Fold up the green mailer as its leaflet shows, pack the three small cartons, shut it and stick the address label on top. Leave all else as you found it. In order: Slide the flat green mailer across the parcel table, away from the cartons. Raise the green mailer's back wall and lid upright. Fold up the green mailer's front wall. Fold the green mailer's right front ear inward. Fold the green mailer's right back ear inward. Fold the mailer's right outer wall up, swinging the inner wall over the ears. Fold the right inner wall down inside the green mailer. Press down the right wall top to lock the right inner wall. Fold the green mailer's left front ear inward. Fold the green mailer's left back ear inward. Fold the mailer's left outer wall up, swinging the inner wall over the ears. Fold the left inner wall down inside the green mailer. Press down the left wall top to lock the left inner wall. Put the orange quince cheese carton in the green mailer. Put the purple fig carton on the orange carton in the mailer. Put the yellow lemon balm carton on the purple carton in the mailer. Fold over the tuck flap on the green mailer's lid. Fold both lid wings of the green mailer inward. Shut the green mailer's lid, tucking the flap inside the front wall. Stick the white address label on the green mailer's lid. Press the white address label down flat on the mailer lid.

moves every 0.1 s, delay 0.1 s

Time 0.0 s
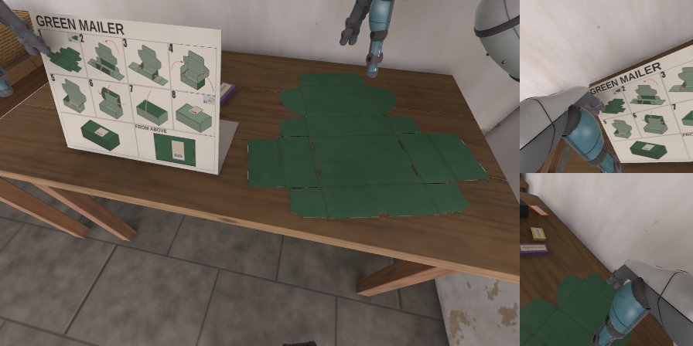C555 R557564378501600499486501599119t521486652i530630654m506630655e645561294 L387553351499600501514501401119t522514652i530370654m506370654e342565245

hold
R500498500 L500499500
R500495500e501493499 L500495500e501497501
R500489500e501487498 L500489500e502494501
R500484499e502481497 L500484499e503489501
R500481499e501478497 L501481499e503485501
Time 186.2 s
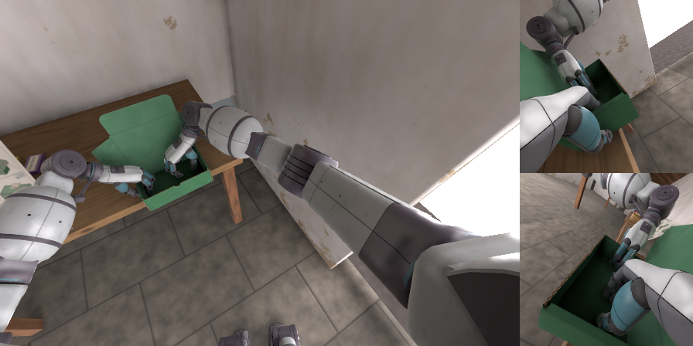C555 R424680379499600500415500448035t521530653i529585654m505586655e528608327 L387679354496600498415496447003t522448651i530425653m506424650e367625234

hold
hold
L502501502502500497500
L501500502503500495500
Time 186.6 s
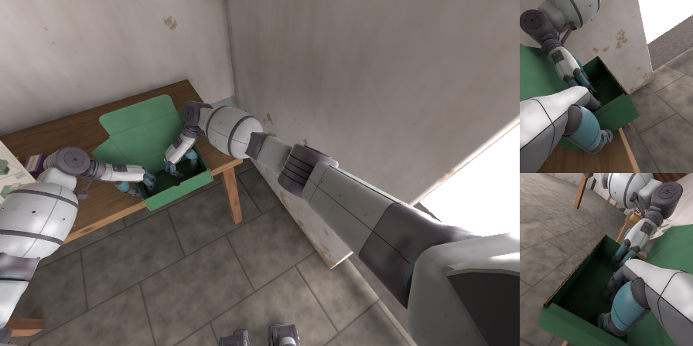C555 R424680379499600500415500448034t521531653i529585654m505586655e528608327 L387679354496600498415496447003t522448651i530425653m506424650e367625234

L501500501504500493500
L501499501505500492500
L501499501506500491500m500509495
L500498502506500491500
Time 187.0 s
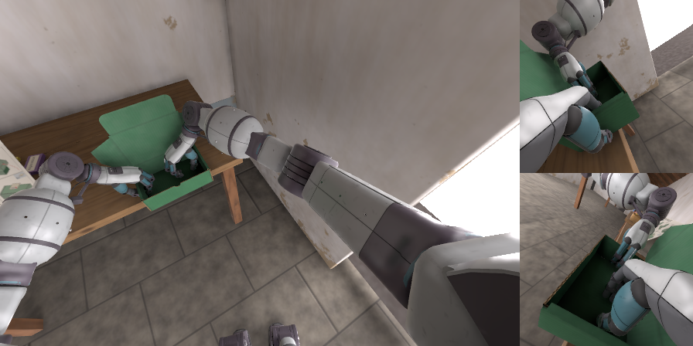C555 R425680379499600500415500448034t521530653i529585654m505586655e529608326 L387679354506600504415508447003t522448651i530425653m506424651e368627231

hold
hold
L503499503498500503500
L504499504495500507500
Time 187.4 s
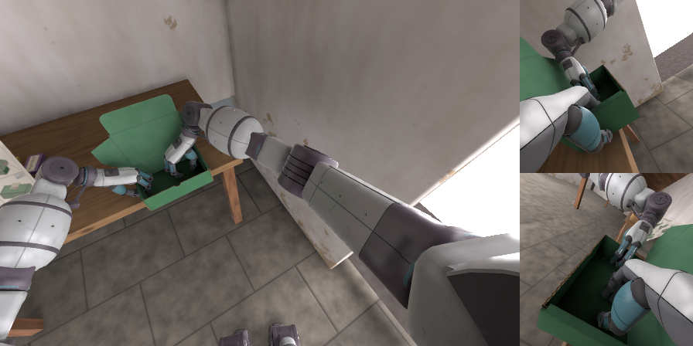C555 R424680379499600500415499448029t522536652i529585654m505585655e529608326 L387679354509599506416511448003t522448651i530425653m506424650e369628230

Rt500504500i501500501 L504500504494500510500
Rt500501500 L504501504493500511500
Rt500498501i501501501
Rt500497501 L503501502498499503500
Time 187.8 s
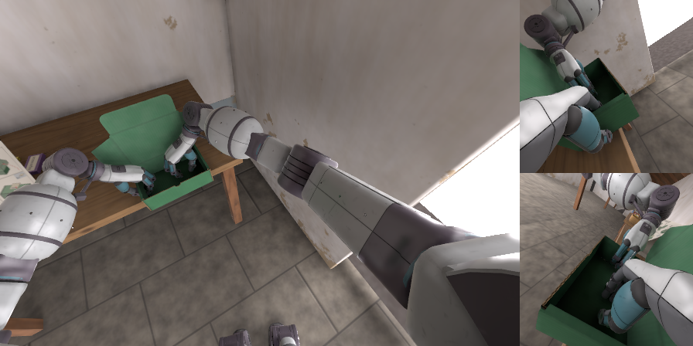C555 R424680379498600499415498448026t522538652i530584655m505585655e528608326 L387679354496600498415495447003t522448651i530425653m506424650e367625234

Rt499495501
Rt499494502 L502501502500500500500
Rt499492502i500502500
Rt500491502i500503500 L501500501502500497500
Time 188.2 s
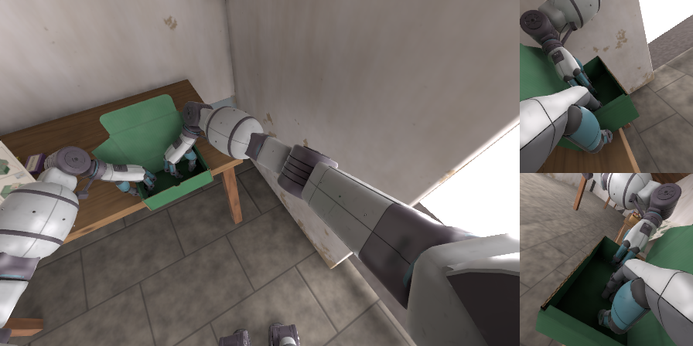C555 R424680379498600499415498448027t522537652i530585655m505585655e528608326 L387679354495600497415494447003t522448651i530425653m506424650e367625235

Rt500491502 L500500501503500495500t503473488i500515495m501510495
Rt500490502i499500500 L500500501504500493500
Rt500489502 L500499501505500492500
Rt499488502 L500499500506500491500
